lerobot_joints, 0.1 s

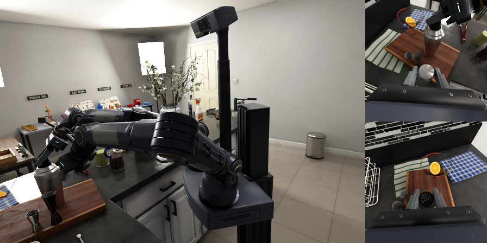R joints 0 68 66 44 97 -57 13, 762 12 1162, 65 33 -69, 45 -89 0, 35. L joints 37 39 66 93 120 -41 10, 607 127 1145, 59 -39 -71, -55 -84 0, 43. Torso joints 579. Base. Camera 267 813 1466, -12 -96 -25, -99 14 -8
{"right_j1.pos": 0.4, "right_j2.pos": 67.9, "right_j3.pos": 65.9, "right_j4.pos": 44.5, "right_j5.pos": 97.0, "right_j6.pos": -57.1, "right_j7.pos": 12.9, "right_grip.pos": 31, "left_j1.pos": 36.6, "left_j2.pos": 39.3, "left_j3.pos": 66.0, "left_j4.pos": 93.0, "left_j5.pos": 119.9, "left_j6.pos": -40.5, "left_j7.pos": 9.6, "left_grip.pos": 39, "t1.pos": 579.0, "forward.pos": 0.0, "left.pos": 0.0, "turn_left.pos": 0.0}

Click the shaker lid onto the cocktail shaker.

{"right_j1.pos": 1.0, "right_j2.pos": 67.1, "right_j3.pos": 64.6, "right_j4.pos": 47.1, "right_j5.pos": 95.3, "right_j6.pos": -55.6, "right_j7.pos": 17.3, "right_grip.pos": 1, "left_j1.pos": 36.5, "left_j2.pos": 39.3, "left_j3.pos": 66.0, "left_j4.pos": 93.1, "left_j5.pos": 119.8, "left_j6.pos": -40.5, "left_j7.pos": 9.6, "left_grip.pos": 31, "t1.pos": 579.0, "forward.pos": -0.1, "left.pos": 0.0, "turn_left.pos": 0.0}
